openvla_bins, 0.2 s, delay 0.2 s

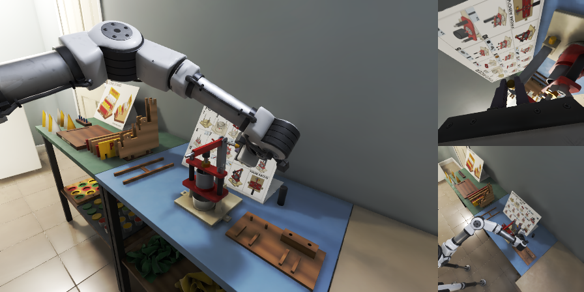R 67 4 629, -24 8 97, -45 88 -18, 16. Base. Camera 456, 6 -92 -38

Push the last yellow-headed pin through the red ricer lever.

123 126 132 127 127 127 0 128 128 128
